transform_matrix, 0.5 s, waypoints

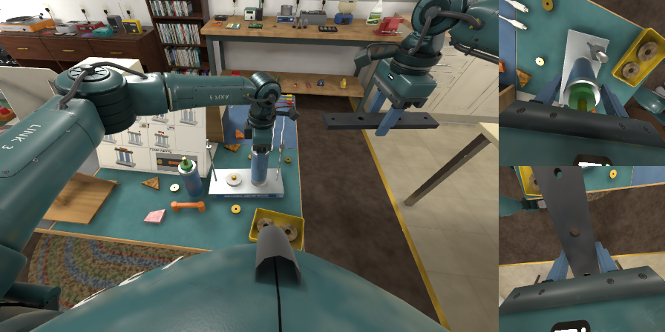R 507 -246 1104, 0 -1 -100, 99 11 0, 47. L 520 18 955, 0 0 -100, -99 -11 0, 72. Base. Head 6 49. Camera 107 8 1378, 66 7 -75, 10 -99 0
right matrix: -0.112 0.994 0.003 0.507 0.994 0.112 -0.006 -0.246 -0.006 0.002 -1.000 1.104; gripper: 0.047
left matrix: 0.113 -0.994 0.000 0.520 -0.994 -0.113 0.002 0.018 -0.002 0.000 -1.000 0.955; gripper: 0.072
base: 0.000 0.000 0.000
head: 0.101 0.852

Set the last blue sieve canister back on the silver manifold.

right matrix: -0.112 0.994 0.004 0.507 0.994 0.112 -0.006 -0.246 -0.007 0.003 -1.000 1.105; gripper: 0.036
left matrix: 0.112 -0.994 0.002 0.520 -0.994 -0.112 0.003 0.019 -0.003 -0.002 -1.000 0.990
